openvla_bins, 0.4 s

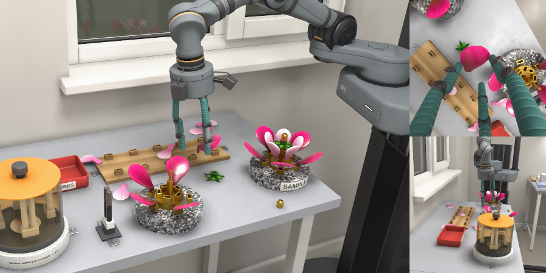R -15 15 1288, 8 88 47, 53 36 -77, 63. Base. Camera 746, 7 -88 -47

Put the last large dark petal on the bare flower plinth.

132 144 93 99 85 101 100 128 128 128
